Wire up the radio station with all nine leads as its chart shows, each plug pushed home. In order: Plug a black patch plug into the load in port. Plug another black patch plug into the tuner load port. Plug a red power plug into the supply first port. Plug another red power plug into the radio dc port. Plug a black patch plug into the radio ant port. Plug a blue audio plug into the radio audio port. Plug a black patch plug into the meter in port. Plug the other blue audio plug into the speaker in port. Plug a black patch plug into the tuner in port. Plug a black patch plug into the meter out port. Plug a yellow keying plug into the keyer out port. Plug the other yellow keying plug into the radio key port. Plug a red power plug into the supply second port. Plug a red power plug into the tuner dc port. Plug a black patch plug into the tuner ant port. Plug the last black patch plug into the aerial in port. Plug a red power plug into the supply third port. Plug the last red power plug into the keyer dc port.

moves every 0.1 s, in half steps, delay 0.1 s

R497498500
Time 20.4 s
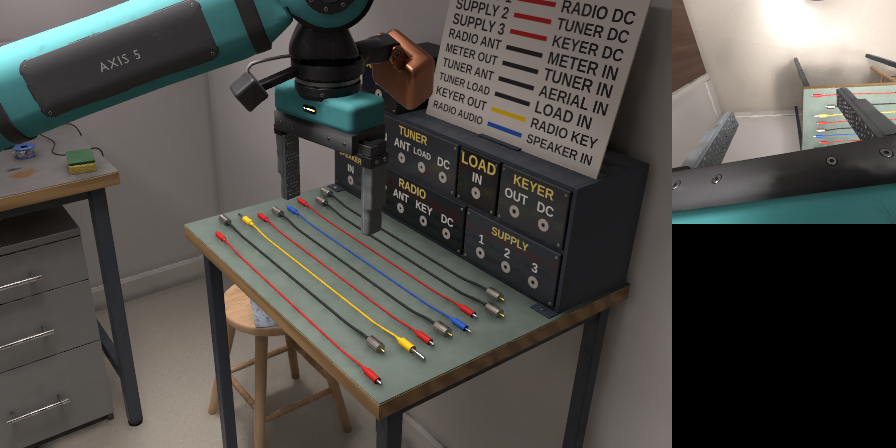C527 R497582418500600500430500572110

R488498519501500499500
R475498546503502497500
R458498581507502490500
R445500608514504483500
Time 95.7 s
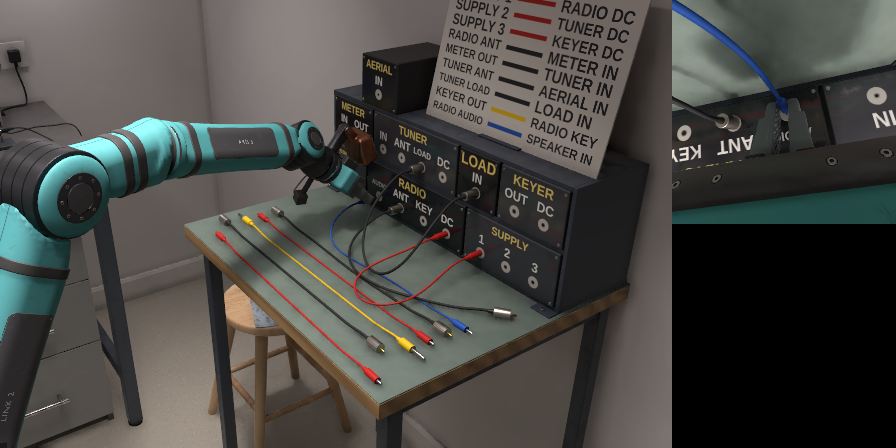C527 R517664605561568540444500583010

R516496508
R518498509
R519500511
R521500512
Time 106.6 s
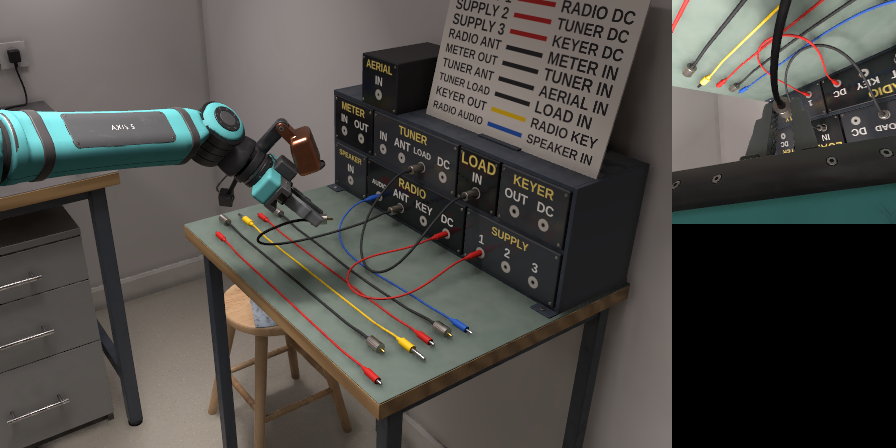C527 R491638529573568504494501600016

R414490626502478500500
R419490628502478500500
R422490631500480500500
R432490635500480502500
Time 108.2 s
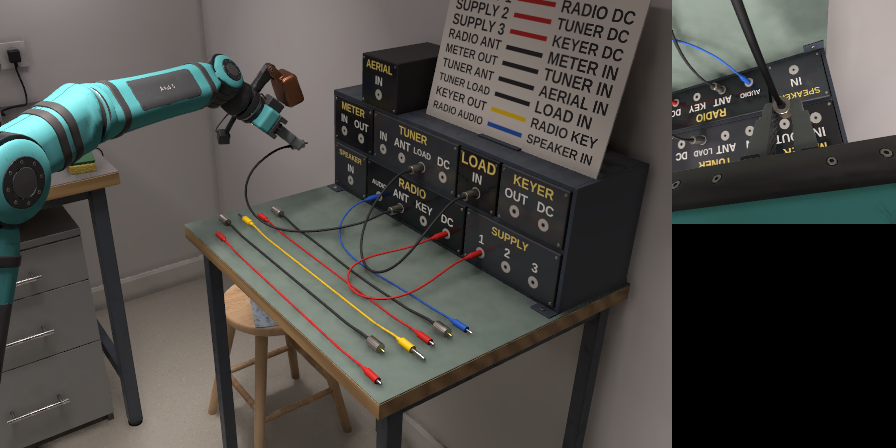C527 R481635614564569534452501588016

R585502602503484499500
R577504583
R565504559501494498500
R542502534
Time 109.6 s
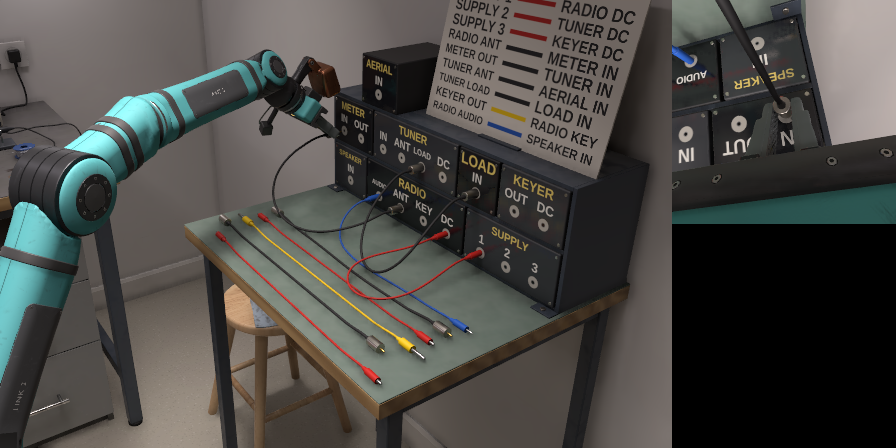C527 R498636634561568540445500584016

R516498505
R516498505
R516500508
R519500510
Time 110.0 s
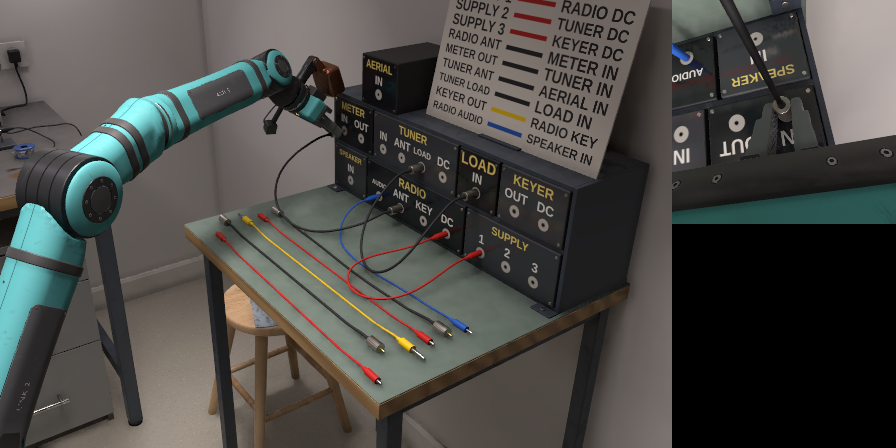C527 R501636635561568540445500584016

R521502512
R525502514
hold
hold
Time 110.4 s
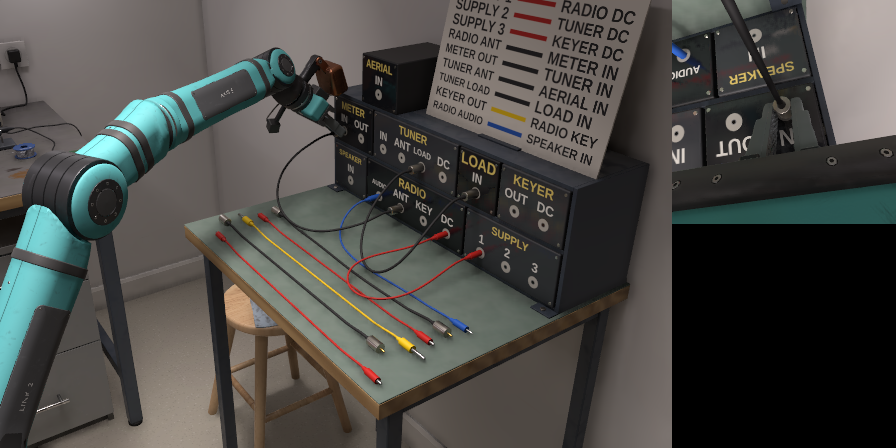C527 R502636636561569540445500584017

R508500505
R503498502
R502498501
hold
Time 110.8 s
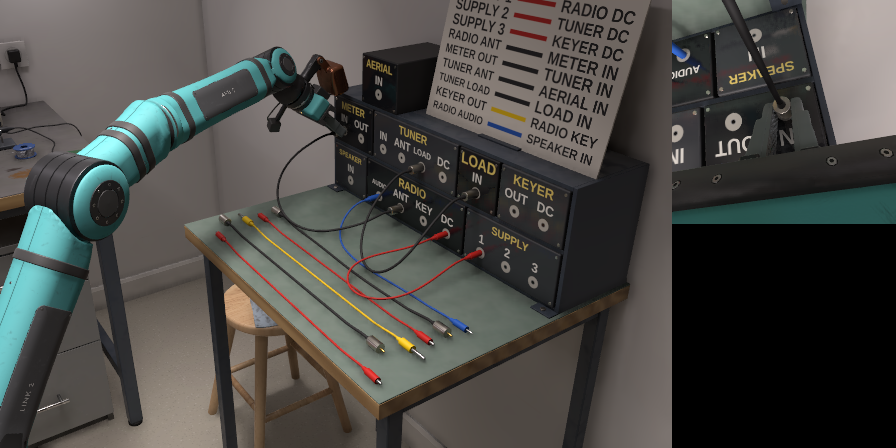C527 R502636636560569539445500584016

R504498501
hold
hold
R499496497500500500500
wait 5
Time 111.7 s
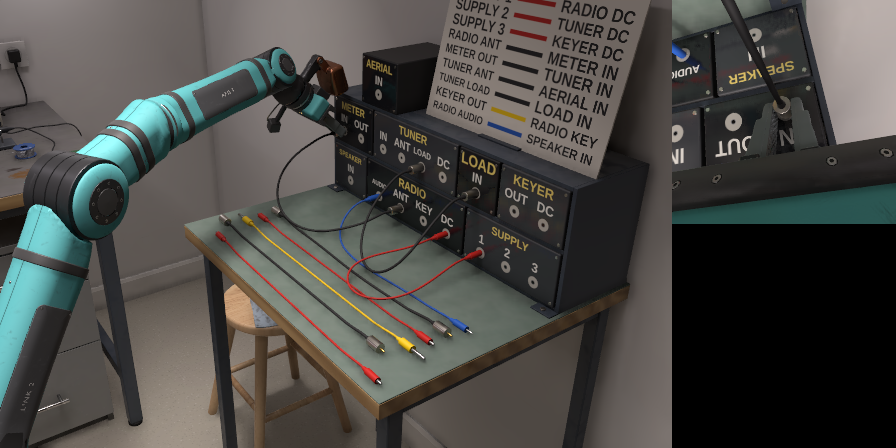C527 R502636636561569540445500584016

hold
hold
R499496497500500500510
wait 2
R501496496
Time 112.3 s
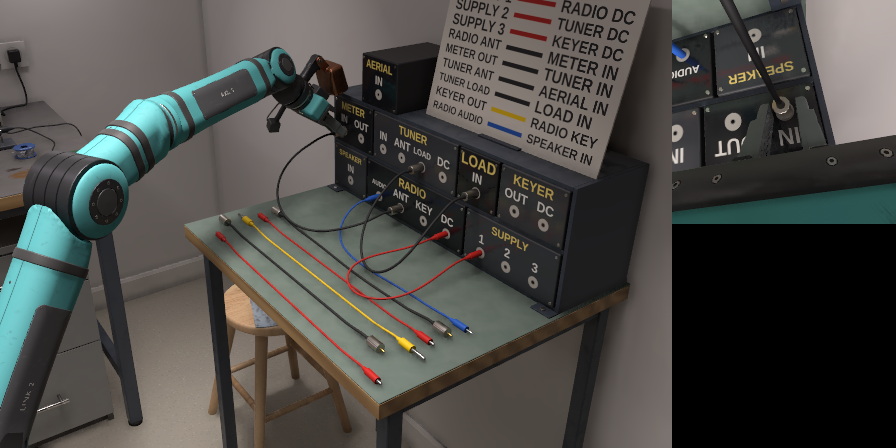C527 R502636636561569540445500584026

R498492492
R490472479502502497500
R484456458502508497500
R491448422503520499500
R507456393502532501500
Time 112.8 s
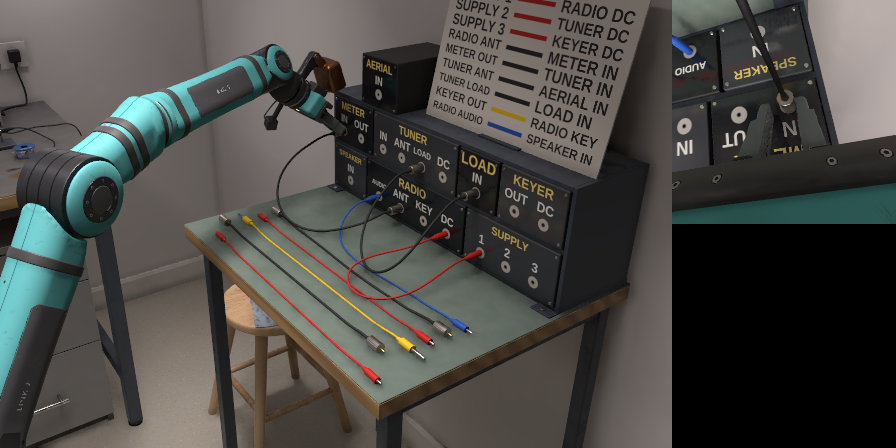C527 R501632633562568539447500585026

R529474372500542500500
R542488366500548500500
R548496363500550500500
R549500362500550500500
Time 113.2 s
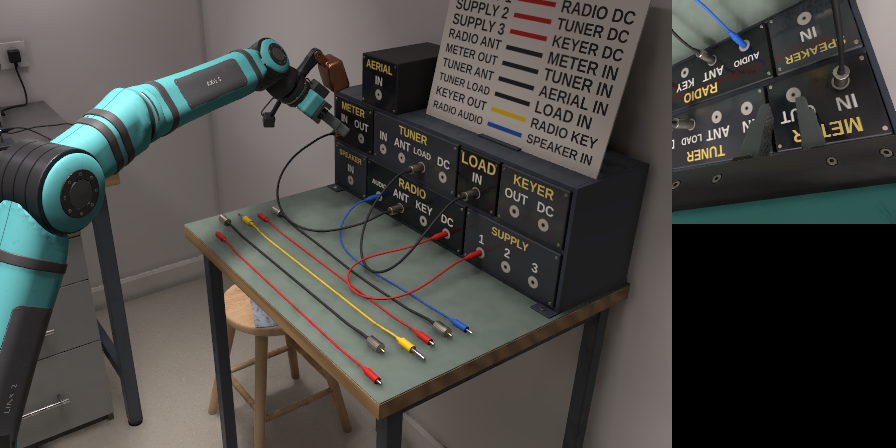C527 R505628614569568525466500594026

R552500361500550500500
R552502361498552500500
R551502361498552500500
R551502361498552500500
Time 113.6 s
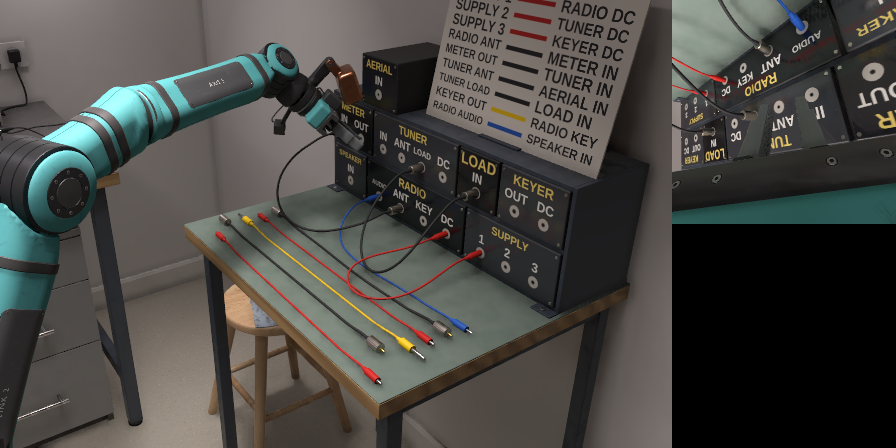C527 R512629593573568507491499600026

R549502360500552500500
R550502361500552500500
R549504361500552500500
R548504363498552500500
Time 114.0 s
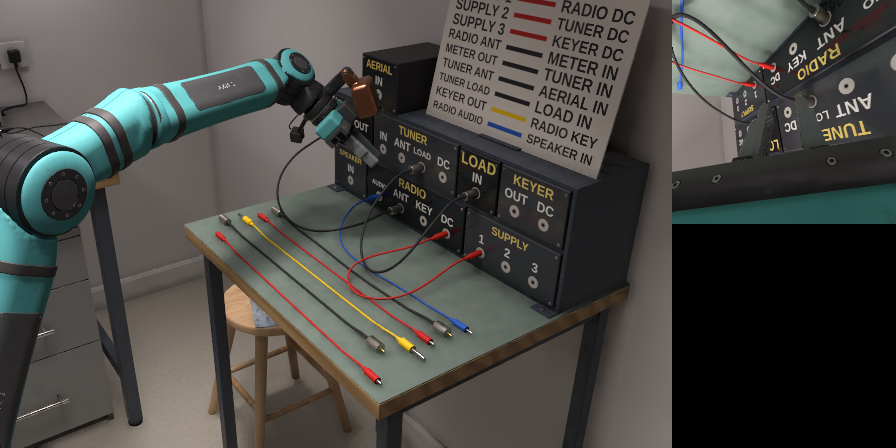C527 R520630572572568487519499598026

R547508362498552500500
R545508364498552501500
R544510362498552501500
R544512364498552501500
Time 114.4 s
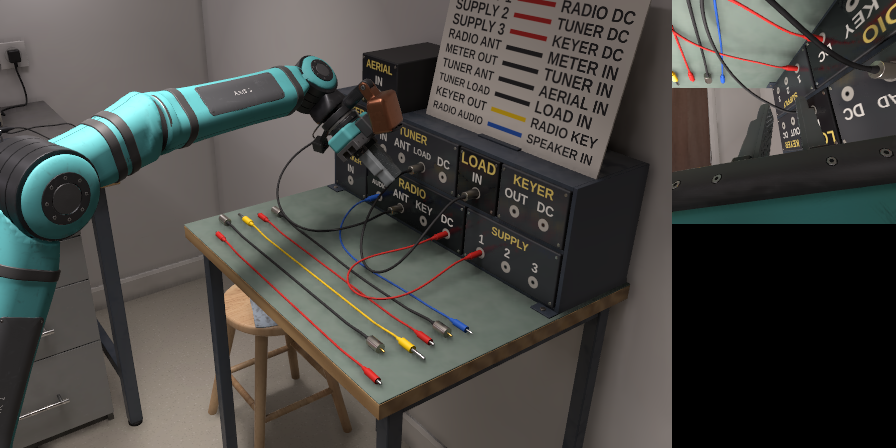C527 R527631552566568468544499590026

R545514364498552501500
R545518365500550500500
R542524368500550500500
R540530373500548500500
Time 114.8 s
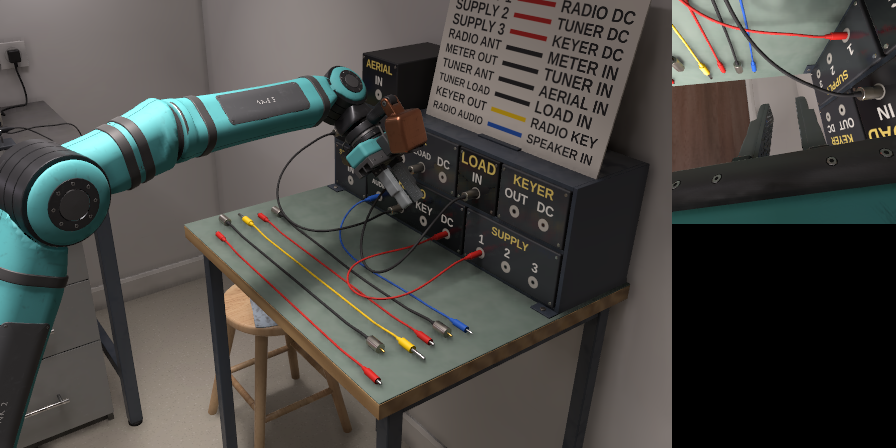C527 R534634531554568452567500574026

R534534390499542501500
R526532413499534501500
R516522446
hold
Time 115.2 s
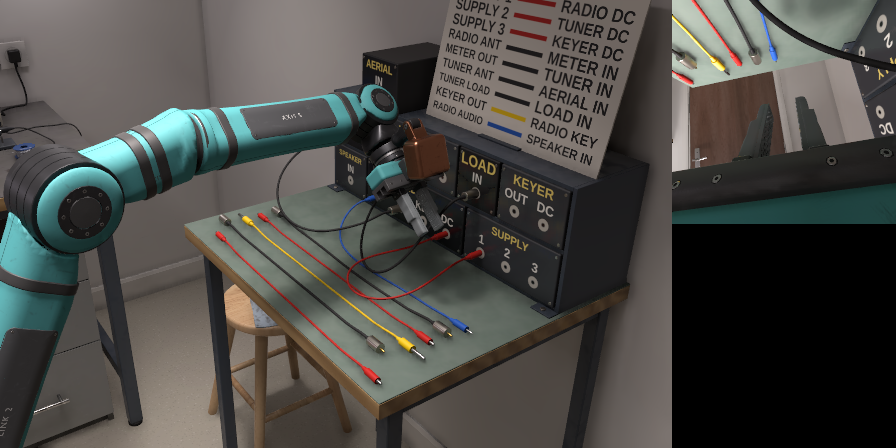C527 R540639515542569441581500558026

R501500488498504499500
hold
hold
hold
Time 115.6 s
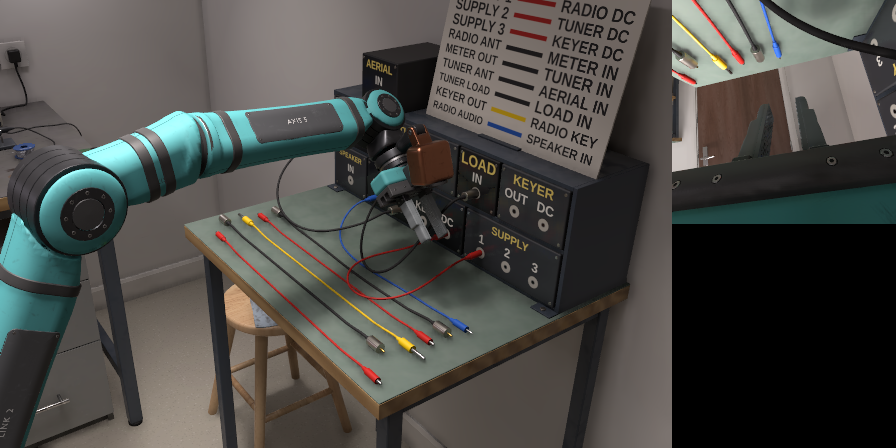C527 R540640512541568439583500556026

R514498476500500500494
R529500450500498500500
R545504422
R551512409503496499500
R541542426
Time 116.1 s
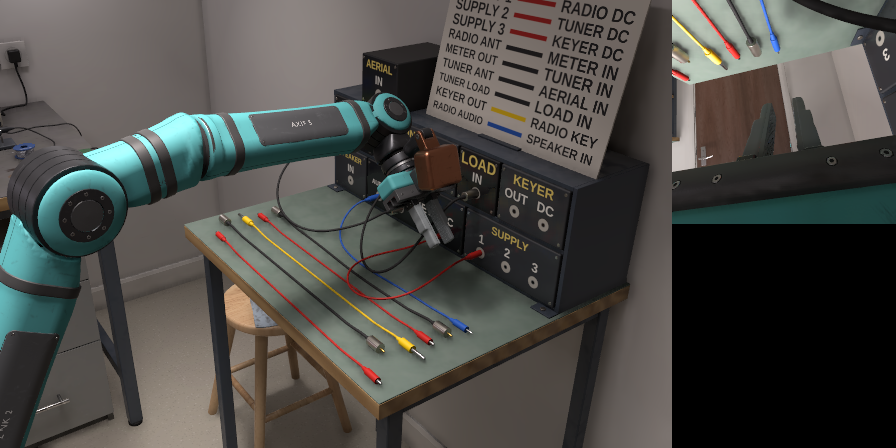C527 R544640507541568439583500556020

R527576450
R513604477
R506616492
R502614494
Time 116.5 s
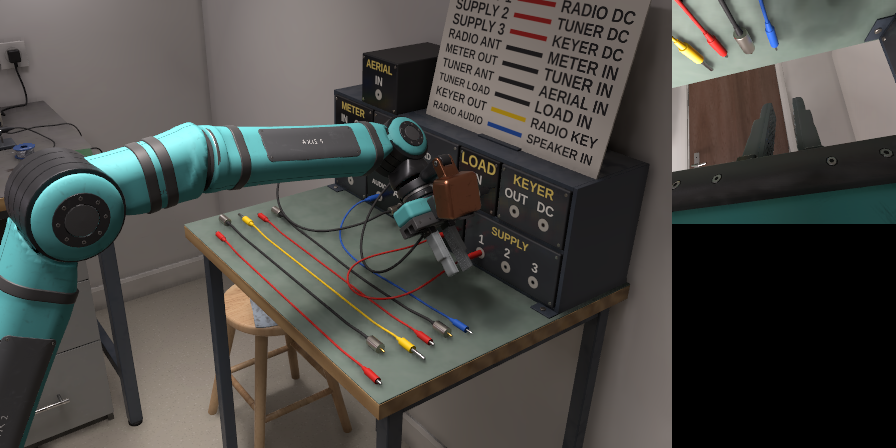C527 R550649497542569441582500557020

R500606493
R502584490
R504562491
R503536492
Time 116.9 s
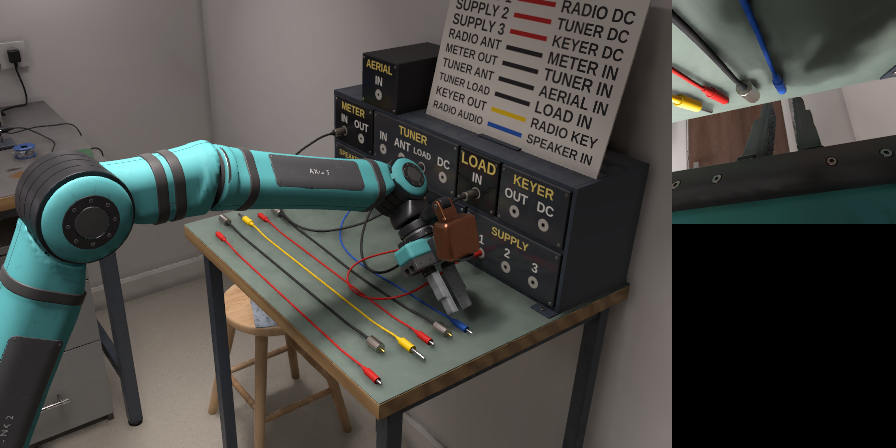C527 R550667496542568440582500557020

hold
hold
hold
hold
